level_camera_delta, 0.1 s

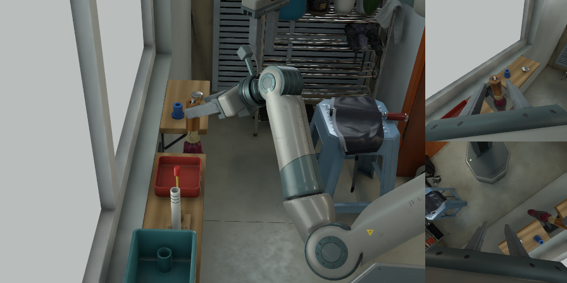R 141 683 1278, 0 100 0, -73 0 -69, 48. L -17 720 1068, -63 58 52, 64 0 77, 58. Camera 831, 1 61 79, 100 -2 0

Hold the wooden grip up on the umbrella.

R500500500500500500500 L479519516500499501500
